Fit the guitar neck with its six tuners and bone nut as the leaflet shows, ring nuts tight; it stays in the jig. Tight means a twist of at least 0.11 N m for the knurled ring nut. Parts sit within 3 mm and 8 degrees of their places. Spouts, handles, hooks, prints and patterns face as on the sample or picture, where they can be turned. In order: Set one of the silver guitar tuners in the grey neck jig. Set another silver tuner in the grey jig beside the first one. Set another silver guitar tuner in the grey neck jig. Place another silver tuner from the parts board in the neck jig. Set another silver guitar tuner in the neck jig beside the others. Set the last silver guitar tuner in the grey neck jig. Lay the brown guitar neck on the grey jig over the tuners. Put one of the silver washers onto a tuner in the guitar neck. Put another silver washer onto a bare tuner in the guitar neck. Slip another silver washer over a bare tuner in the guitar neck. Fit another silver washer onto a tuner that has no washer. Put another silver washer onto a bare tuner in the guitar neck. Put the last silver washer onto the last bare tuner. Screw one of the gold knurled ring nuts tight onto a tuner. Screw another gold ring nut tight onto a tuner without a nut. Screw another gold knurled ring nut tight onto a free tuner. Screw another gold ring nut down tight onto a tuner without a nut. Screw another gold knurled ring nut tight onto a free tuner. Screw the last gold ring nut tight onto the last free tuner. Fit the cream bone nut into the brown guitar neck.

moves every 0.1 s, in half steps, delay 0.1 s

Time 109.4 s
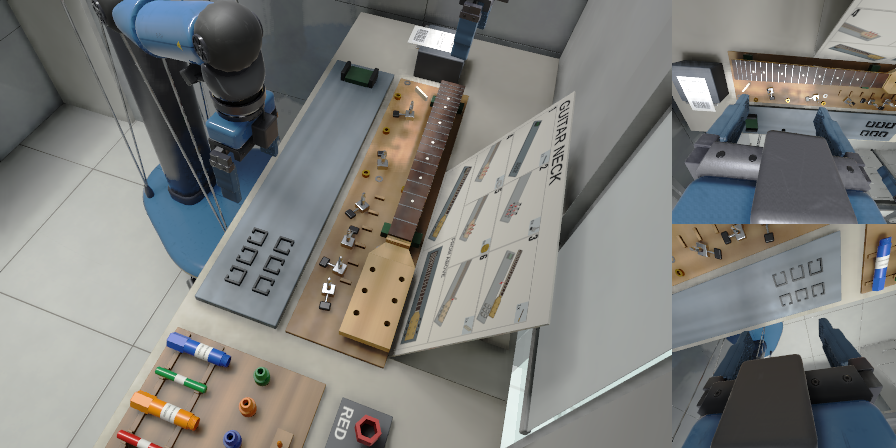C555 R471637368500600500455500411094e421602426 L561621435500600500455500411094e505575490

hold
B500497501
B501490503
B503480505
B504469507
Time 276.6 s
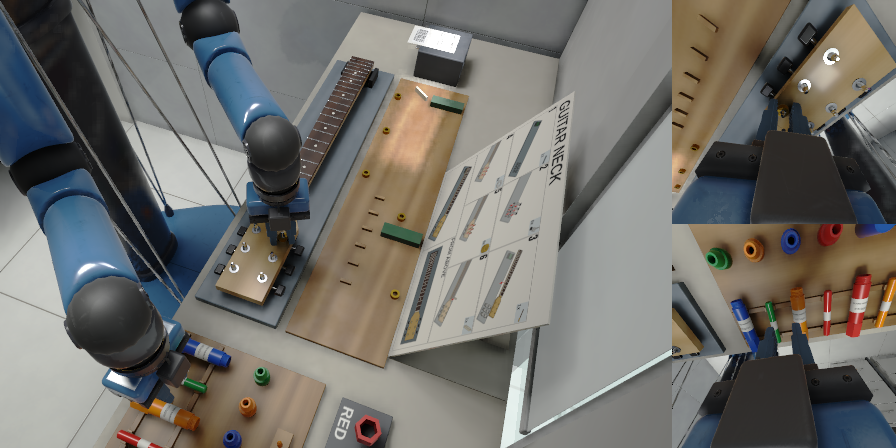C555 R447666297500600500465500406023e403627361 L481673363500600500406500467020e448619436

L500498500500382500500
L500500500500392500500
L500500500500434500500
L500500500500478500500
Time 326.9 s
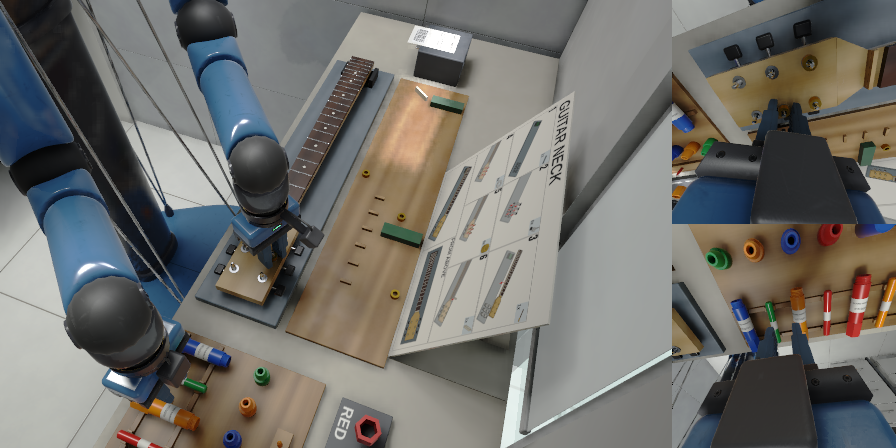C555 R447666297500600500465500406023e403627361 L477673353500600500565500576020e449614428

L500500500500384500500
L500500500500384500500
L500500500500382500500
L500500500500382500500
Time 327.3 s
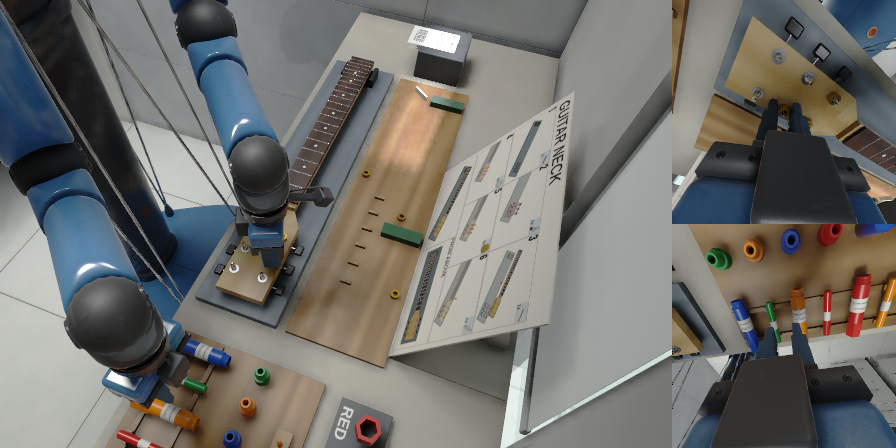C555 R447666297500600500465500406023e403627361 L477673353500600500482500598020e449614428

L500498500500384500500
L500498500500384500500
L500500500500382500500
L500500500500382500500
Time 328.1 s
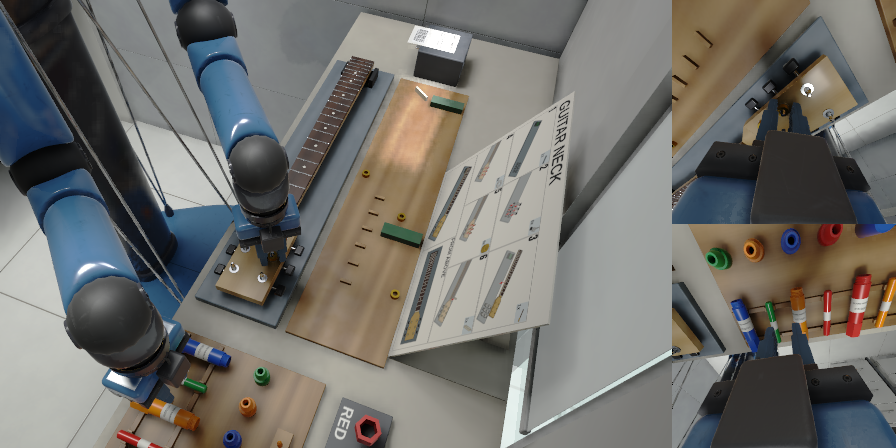C555 R447666297500600500465500406023e403627361 L477673353500600500408500461020e449614428

L500500500500382500500
L500498500500384500500
L500498500500384500500
L500500500500382500500
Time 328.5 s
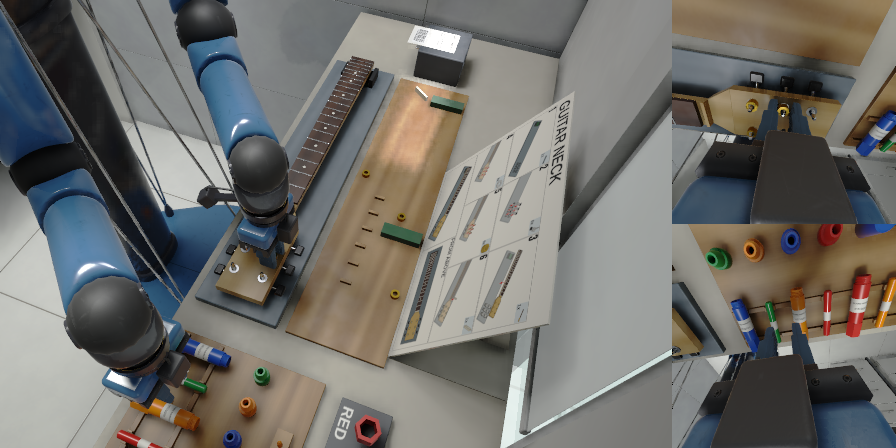C555 R447666297500600500465500406023e403627361 L477673353500600500484500401020e449614427

L500500500500382500500
L500500500500384500500
L500498500499384498500
L500498500499382498500
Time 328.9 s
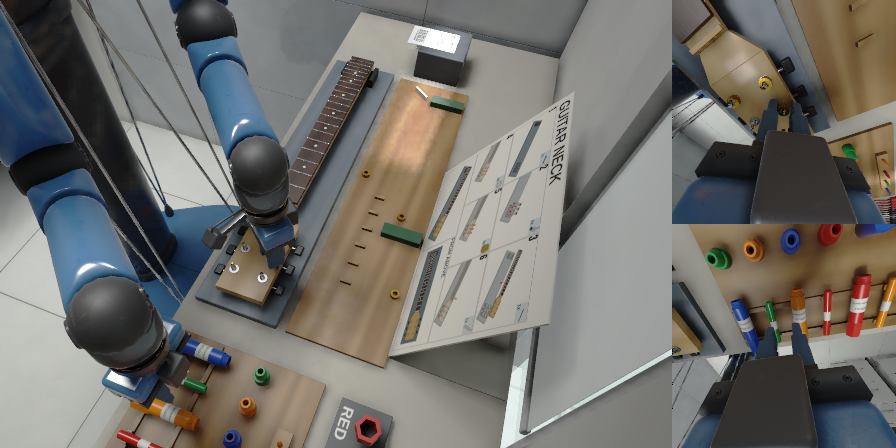C555 R447666297500600500465500406023e403627361 L477673353500600500559501419020e449614427

L498500501498382501500
L498500501498384501500
L501500502500410500500
L501500502500458500500
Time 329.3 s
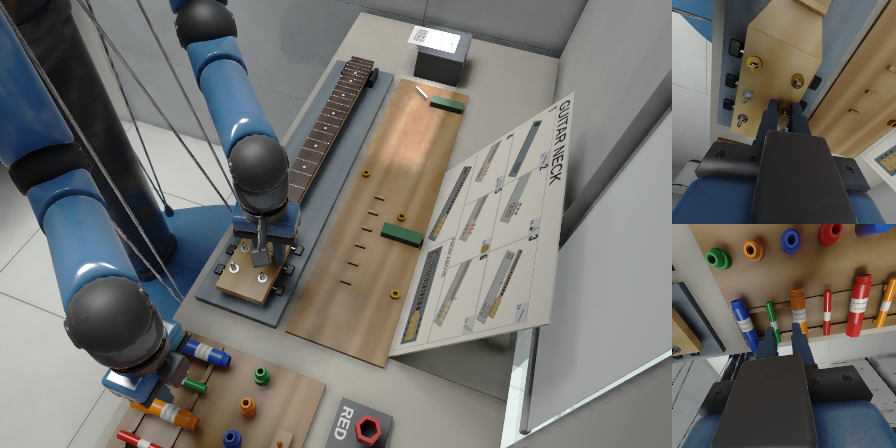C555 R447666297500600500465500406023e403627361 L477673353500600500600500495020e449615428

L500500500500490500500
hold
hold
L500500500500500500480
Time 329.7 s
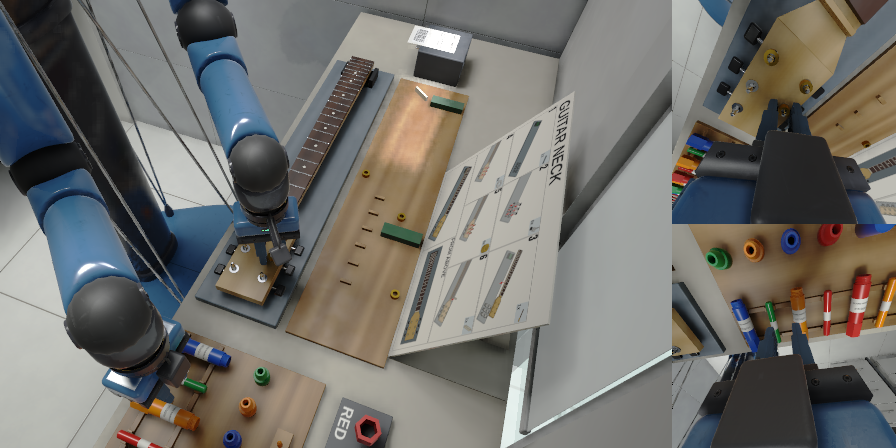C555 R447666297500600500465500406023e403627361 L477673353500600500599500514020e449615428

hold
hold
hold
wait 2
L500498500500528500500
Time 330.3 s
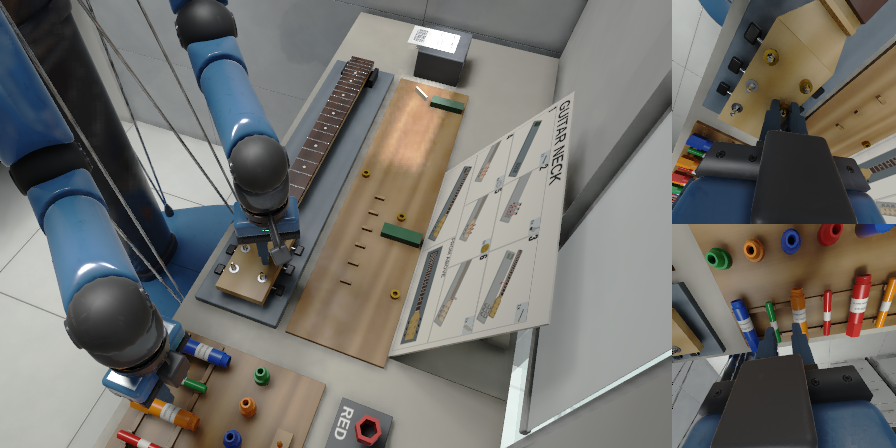C555 R447666297500600500465500406023e403627361 L477673353500600500599500514014e449614428

L500500500500574500500
L500500500500606500500
L500500500500616500500
L500500500499616498500
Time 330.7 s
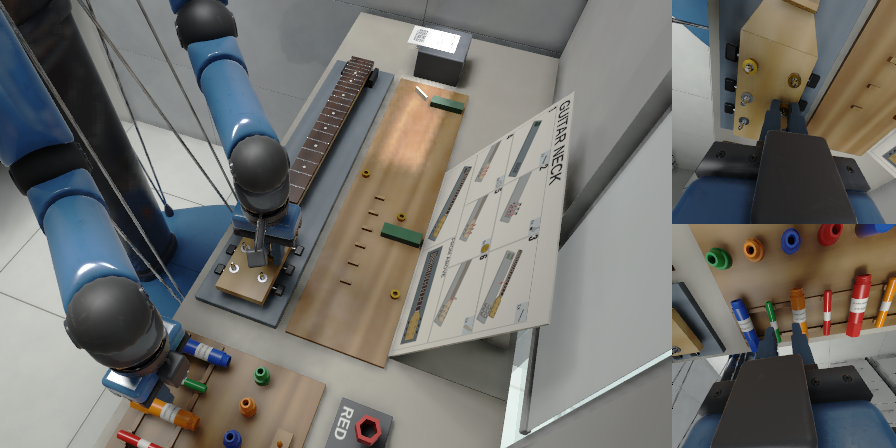C555 R447666297500600500465500406023e403627361 L477673353500600500594500466014e449614428

L500500500499616498500
L500500500500618500500
L500500500500618500500
L500500500500616500500
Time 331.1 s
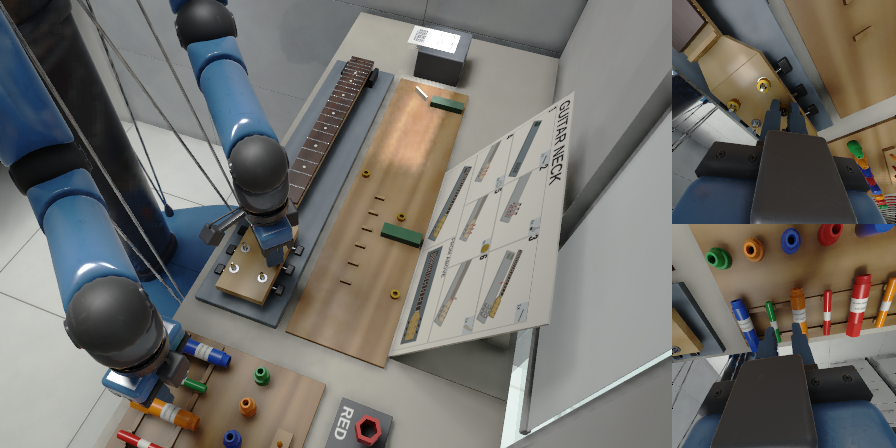C555 R447666297500600500465500406023e403627361 L477673353500600500532500405014e449614428

L500500500500616500500
L500500500500618500500
L500500500500618500500
L500500500500616500500
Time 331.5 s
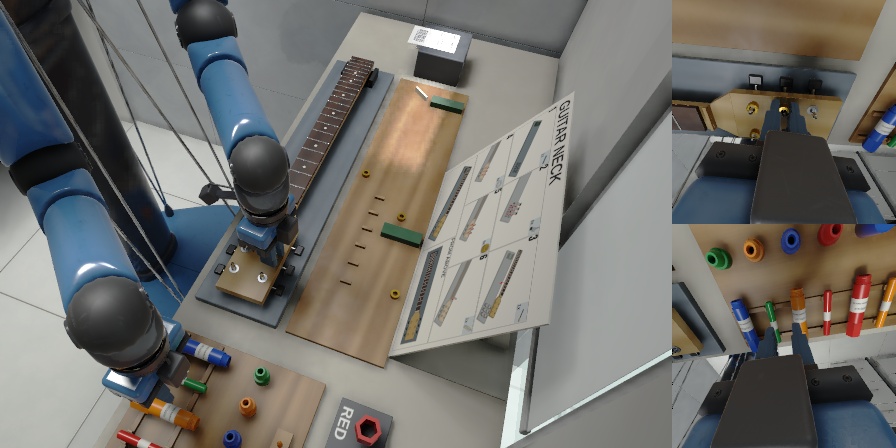C555 R447666297500600500465500406023e403627361 L477673353500600500446500416014e449614428

L499500498500616500500
L499500498500618500500
L499500498498618501500
L500500500498616501500
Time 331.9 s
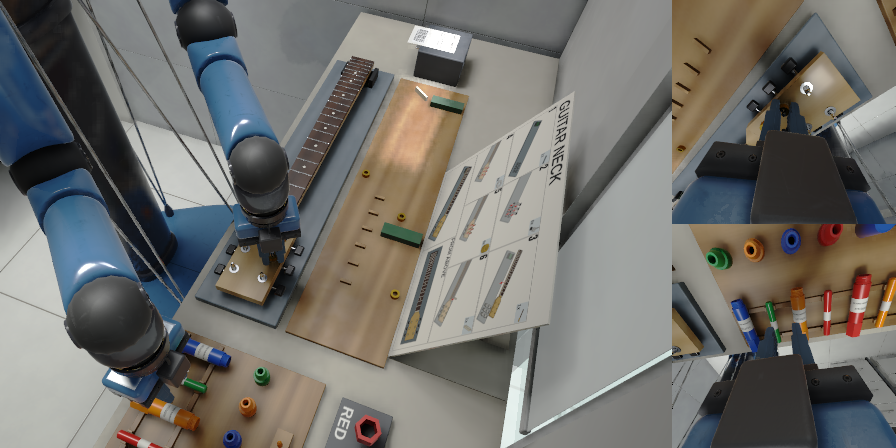C555 R447666297500600500465500406023e403627361 L477673353500600501401500489014e449614427

L499500498500616500500
L497500499500618500500
L497500499500618500500
L498500501500616500500
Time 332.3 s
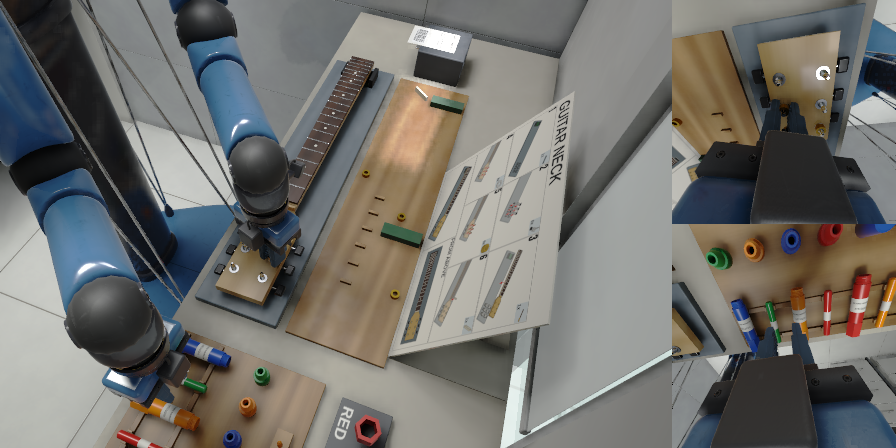C555 R447666297500600500465500406023e403627361 L478673353500600500429500571014e449614428

L498500501500616500500
L498500501501618502500
L498500501501618502500
L498500501500616500500
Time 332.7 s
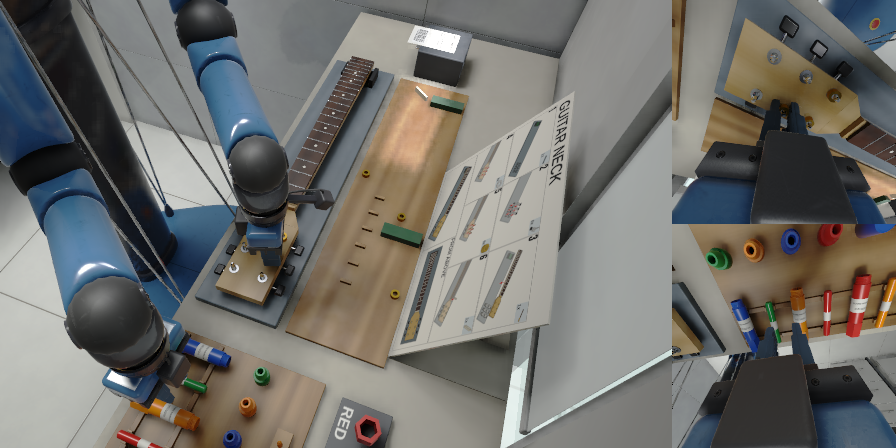C555 R447666297500600500465500406023e403627361 L478673353500600500511500599014e449614428

L498500501500616500500
L498500501500590500500
L500500500500542500500
hold
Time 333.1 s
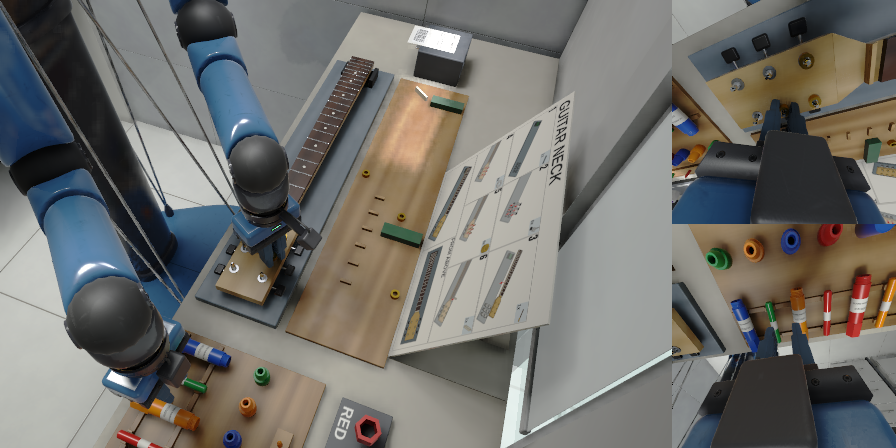C555 R447666297500600500465500406023e403627361 L477673353500600500582500557014e449615428

L500500500500502500500
hold
hold
L500500500500500500510
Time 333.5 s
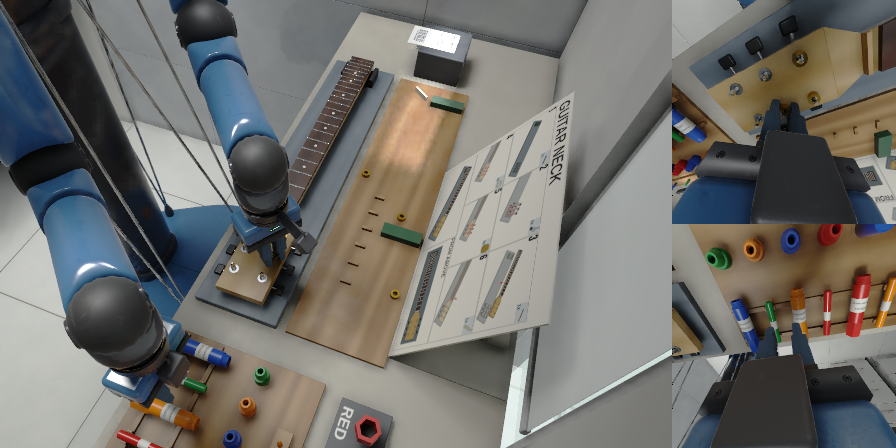C555 R447666297500600500465500406023e403627361 L477673353500600500583500556014e449615428

L500500500500500500506
hold
hold
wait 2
L498498501500472500500
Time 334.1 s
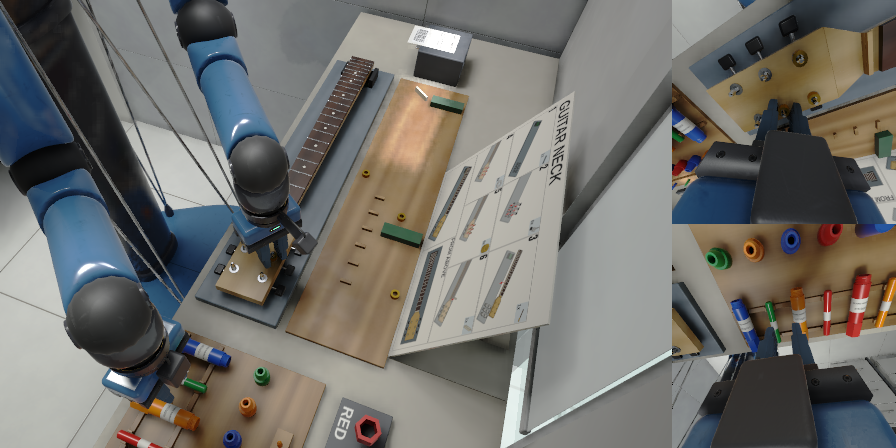C555 R447666297500600500465500406023e403627361 L477673353500600500583500556020e449615428

L498498501500424500500
L500498500500394500500
L500500500500386500500
L500500500500384500500
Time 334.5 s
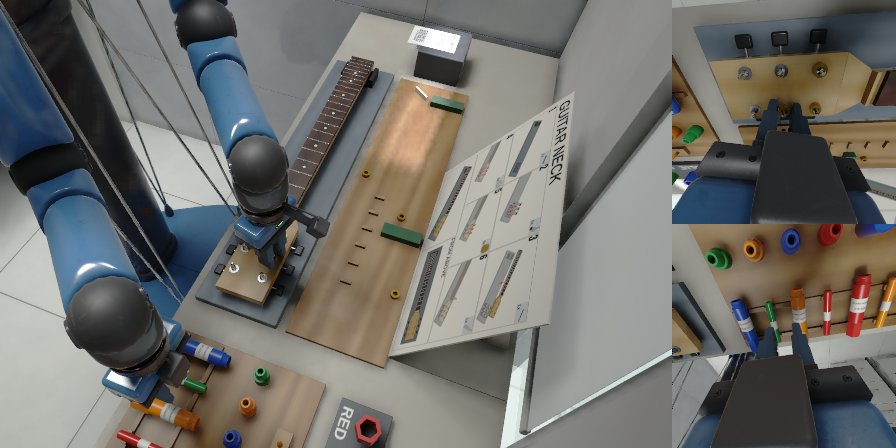C555 R447666297500600500465500406023e403627361 L477673353500600500547500588020e449615428

L500500500500382500500
L500498500500382500500
L500498500500382500500
L500500500500384500500
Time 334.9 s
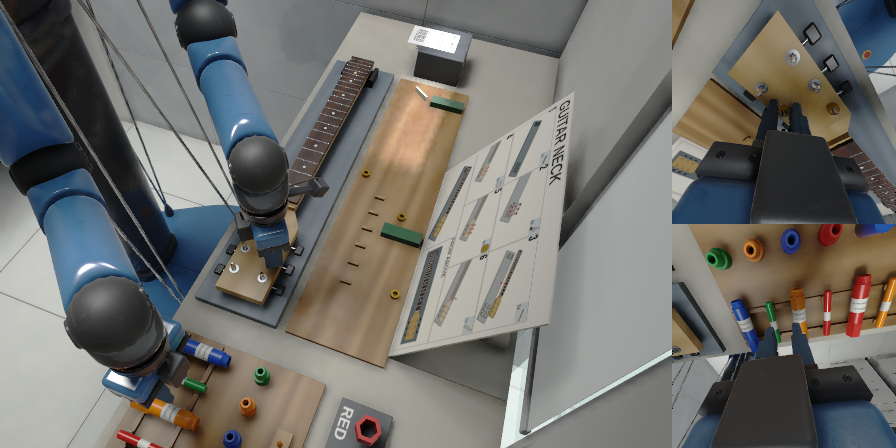C555 R447666297500600500465500406023e403627361 L477673353500600500461500592020e449614428

L500500500500384500500
L500498500500384500500
L500498500498382501500
L500500500498382501500
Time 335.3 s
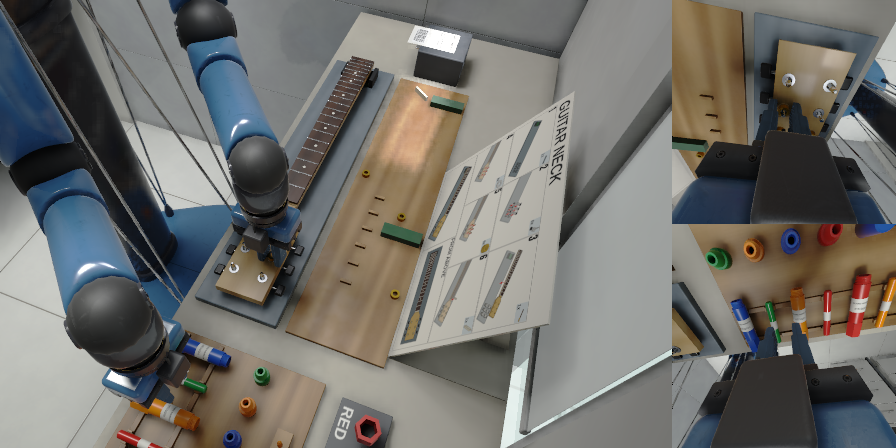C555 R447666297500600500465500406023e403627361 L477673353500600500401500516020e449614428

L498500501500384500500
L498500501500384500500
L500500500500382500500
L501500502500382500500
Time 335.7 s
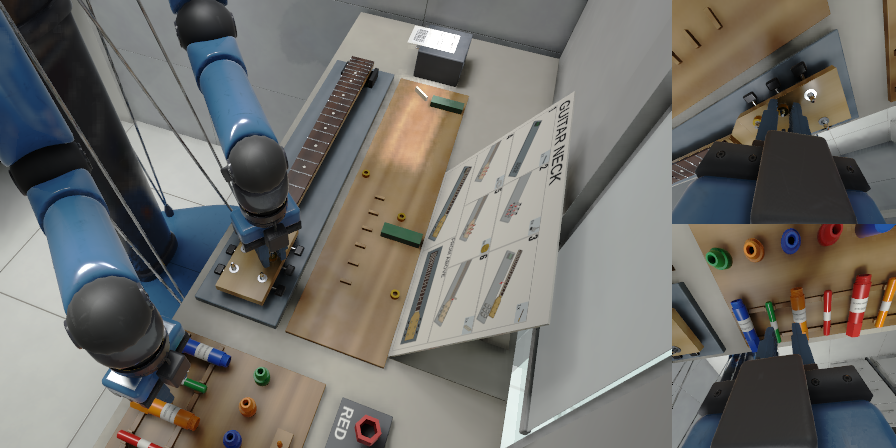C555 R447666297500600500465500406023e403627361 L477673353500600500419500441020e448615428

L500498500500384500500
L500500500498384501500
L500500500498384501500
L500500500500384500500
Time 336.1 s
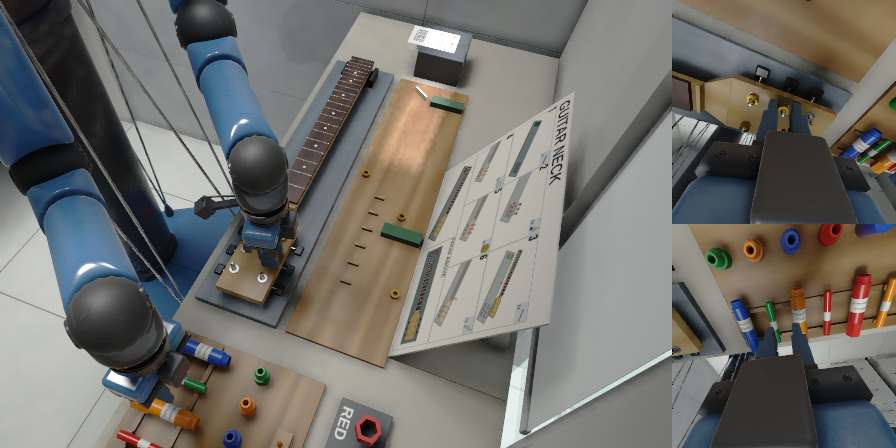C555 R447666297500600500465500406023e403627361 L477673353500600500495500400020e449615428

L500498500500382500500
L500498500500382500500
L500500500500384500500
L500500500500384500500
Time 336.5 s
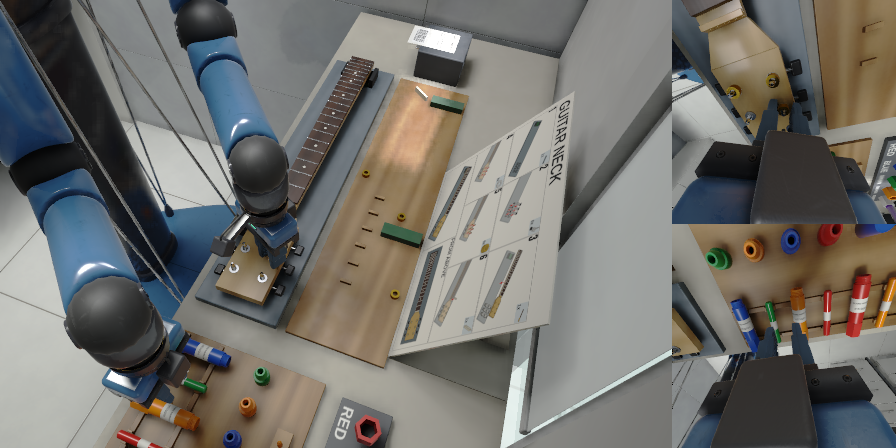C555 R447666297500600500465500406023e403627361 L477673353500600500575500434020e449614428

L500500500498382501500
L500498500498410501500
L498500501500458500500
L498500501
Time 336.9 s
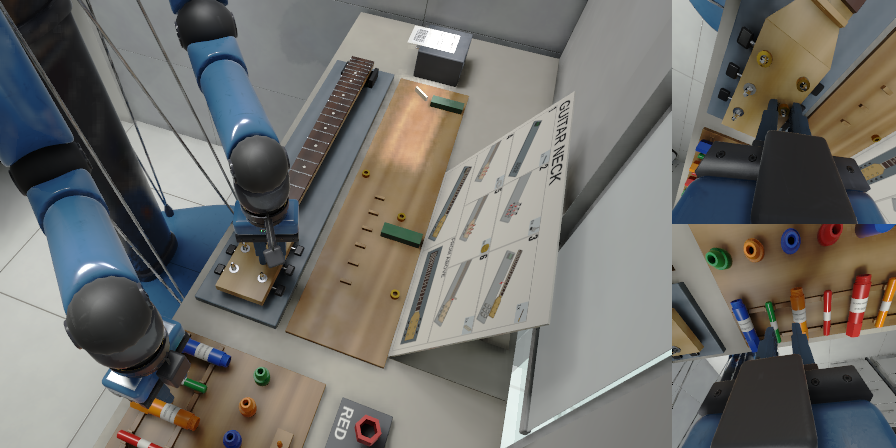C555 R447666297500600500465500406023e403627361 L477673353500600500599500512020e449614428

hold
L500498500500500500500
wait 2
L501500502500500500480
hold
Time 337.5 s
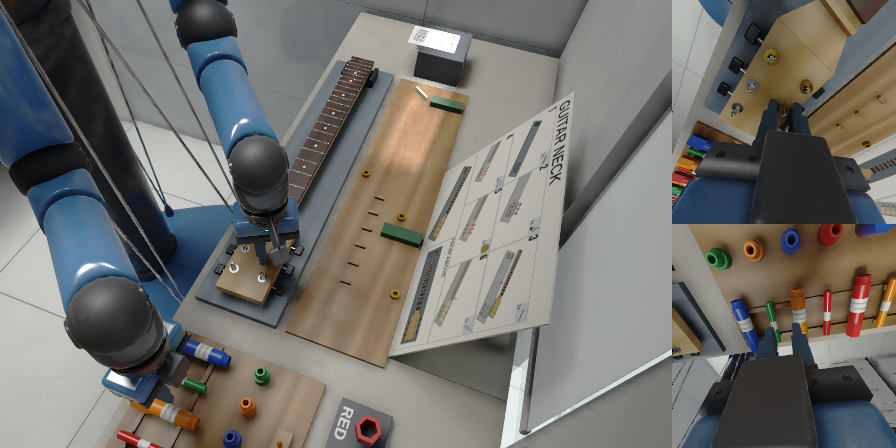C555 R447666297500600500465500406023e403627361 L477673353500600500599500514020e449614428

L500500500
hold
hold
hold
L500500500500528500500
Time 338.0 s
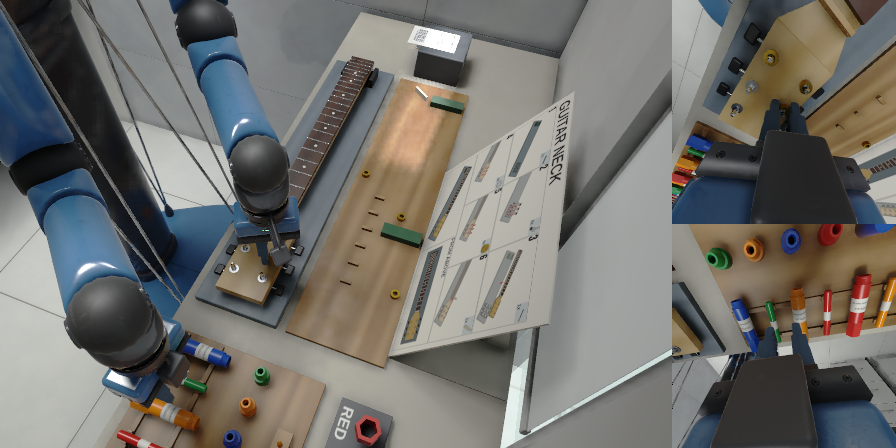C555 R447666297500600500465500406023e403627361 L477673353500600500599500514015e449614428

L500500500500574500500
L500500500500606500500
L500500500500616500500
L500500500500616500500
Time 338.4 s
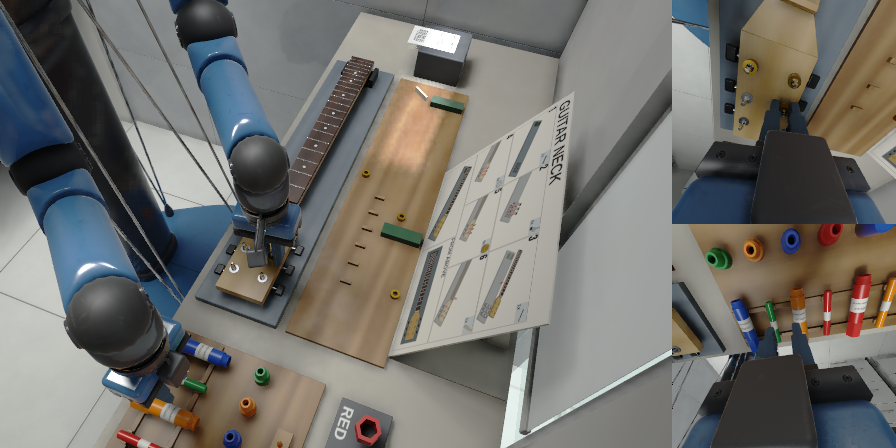C555 R447666297500600500465500406023e403627361 L477673353500600500594500466015e449614428

L500500500500616500500
L500500500500618500500
L500502500500618500500
L500502500500616500500
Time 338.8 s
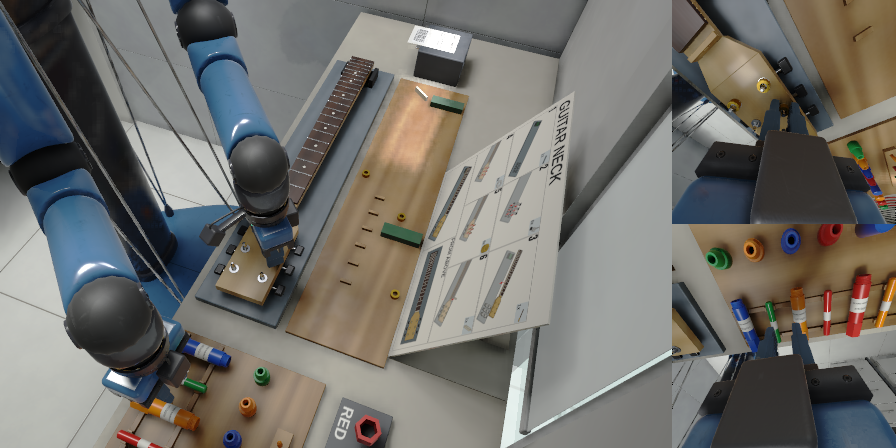C555 R447666297500600500465500406023e403627361 L477673353500600500532500405015e449614428

L500502500500616500500
L500502500500618500500
L500500500500618500500
L500500500500616500500
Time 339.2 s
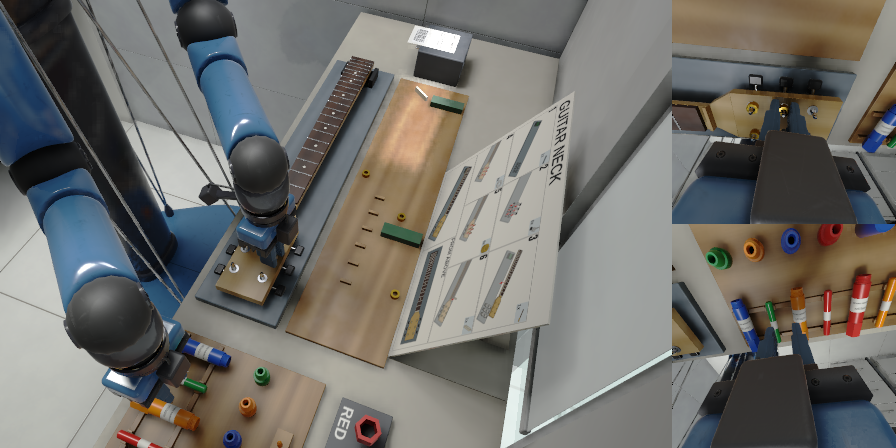C555 R447666297500600500465500406023e403627361 L477673353500600500446500416015e449614427

L500500500500616500500
L500502500500618500500
L500502500500618500500
L500500500500618500500
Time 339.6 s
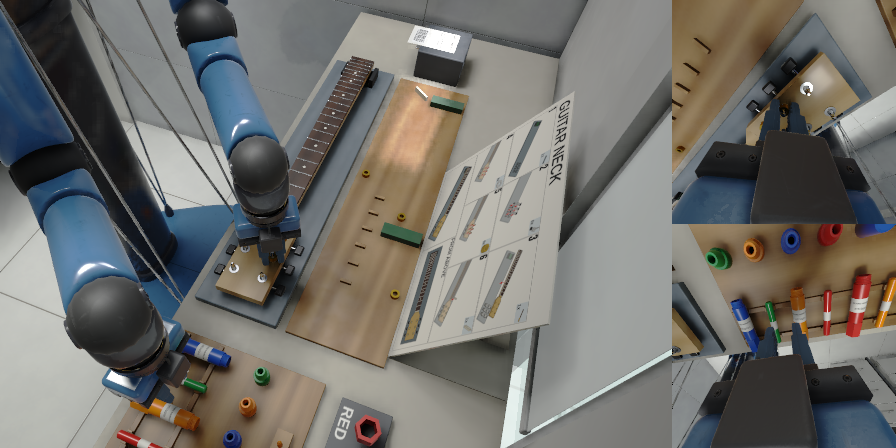C555 R447666297500600500465500406023e403627361 L477673353500600500401500489015e449614428

L500500500500616500500
L500500500500616500500
L500500500500616500500
L500500500500618500500
